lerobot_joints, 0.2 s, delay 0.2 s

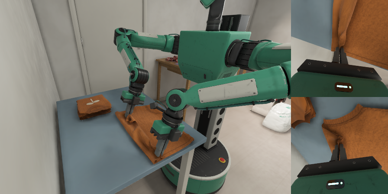R joints 100 16 -115 101 73 -65 7, 597 -9 26, 34 0 -94, -94 9 -34, 4. L joints 105 50 -123 111 -108 58 -23, 604 270 26, 33 0 -94, -94 0 -33, 3. Torso joints 532. Base. Camera 845 564 433, -47 -76 -44, -85 52 0
{"right_j1.pos": 99.8, "right_j2.pos": 16.1, "right_j3.pos": -115.1, "right_j4.pos": 101.4, "right_j5.pos": 73.3, "right_j6.pos": -65.3, "right_j7.pos": 6.7, "right_grip.pos": 4, "left_j1.pos": 104.8, "left_j2.pos": 50.2, "left_j3.pos": -122.9, "left_j4.pos": 111.1, "left_j5.pos": -108.3, "left_j6.pos": 57.6, "left_j7.pos": -23.0, "left_grip.pos": 3, "t1.pos": 532.0, "forward.pos": 0.0, "left.pos": 0.0, "turn_left.pos": 0.0}

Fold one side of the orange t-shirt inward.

{"right_j1.pos": 100.8, "right_j2.pos": 16.3, "right_j3.pos": -114.1, "right_j4.pos": 100.3, "right_j5.pos": 74.7, "right_j6.pos": -65.7, "right_j7.pos": 4.2, "right_grip.pos": 3, "left_j1.pos": 105.1, "left_j2.pos": 50.3, "left_j3.pos": -122.9, "left_j4.pos": 111.6, "left_j5.pos": -109.6, "left_j6.pos": 57.9, "left_j7.pos": -21.7, "left_grip.pos": 3, "t1.pos": 532.0, "forward.pos": 0.0, "left.pos": 0.0, "turn_left.pos": 0.0}
